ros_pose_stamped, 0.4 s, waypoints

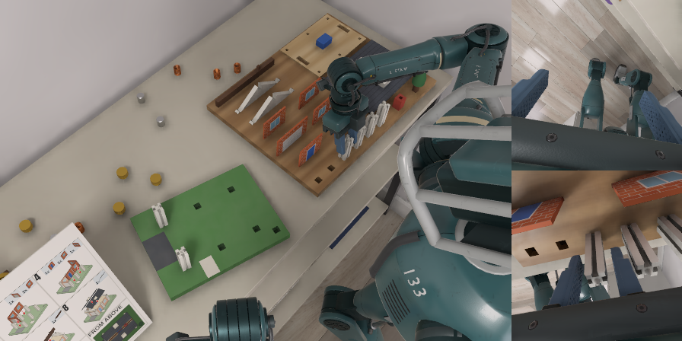R 214 -399 72, -18 12 -98, -56 -83 0, 34. L 350 187 261, 0 0 -100, 0 -100 0, 110. Base. Camera 295 368 1114, 10 -53 -84, -98 -18 0
right_pose: {position: {x: 0.2145, y: -0.3993, z: 0.0720}, orientation: {x: -0.951, y: 0.290, z: 0.102, w: 0.031}}
right_gripper: {position: 0.0344}
left_pose: {position: {x: 0.3498, y: 0.1872, z: 0.2613}, orientation: {x: -1.000, y: 0.000, z: 0.000, w: 0.000}}
left_gripper: {position: 0.1100}
base: {forward: 0.0000, left: 0.0000, turn_left: 0.000}

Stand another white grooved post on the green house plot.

right_pose: {position: {x: 0.2143, y: -0.3993, z: 0.0722}, orientation: {x: -0.951, y: 0.290, z: 0.102, w: 0.031}}
right_gripper: {position: 0.0004}
base: {forward: -0.0001, left: 0.0001, turn_left: 0.000}
